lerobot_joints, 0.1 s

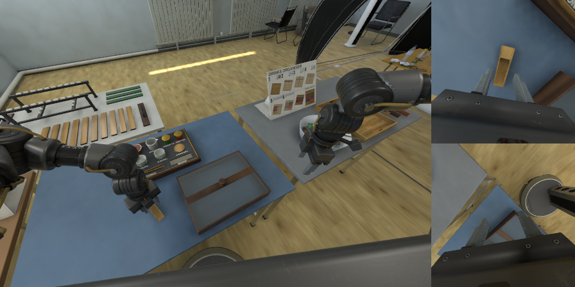R joints 114 56 -120 130 -74 4 84, 400 -360 222, 0 0 -100, -98 22 0, 64. L joints 80 34 -114 123 -69 -22 37, 374 228 48, 0 0 -100, 64 -77 0, 44. Torso joints 801. Base. Camera 127 -9 693, 65 -7 -76, -11 -99 0
{"right_j1.pos": 114.4, "right_j2.pos": 55.8, "right_j3.pos": -119.9, "right_j4.pos": 130.5, "right_j5.pos": -74.4, "right_j6.pos": 4.1, "right_j7.pos": 84.1, "right_grip.pos": 58, "left_j1.pos": 80.1, "left_j2.pos": 33.6, "left_j3.pos": -113.8, "left_j4.pos": 122.6, "left_j5.pos": -69.2, "left_j6.pos": -22.3, "left_j7.pos": 36.7, "left_grip.pos": 40, "t1.pos": 800.6, "forward.pos": 0.0, "left.pos": 0.0, "turn_left.pos": 0.0}

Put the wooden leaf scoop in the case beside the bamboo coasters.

{"right_j1.pos": 114.4, "right_j2.pos": 55.8, "right_j3.pos": -119.9, "right_j4.pos": 130.4, "right_j5.pos": -74.4, "right_j6.pos": 4.1, "right_j7.pos": 84.1, "right_grip.pos": 58, "left_j1.pos": 79.4, "left_j2.pos": 33.5, "left_j3.pos": -113.9, "left_j4.pos": 122.1, "left_j5.pos": -68.8, "left_j6.pos": -22.8, "left_j7.pos": 36.2, "left_grip.pos": 40, "t1.pos": 800.5, "forward.pos": -0.1, "left.pos": 0.0, "turn_left.pos": 0.0}
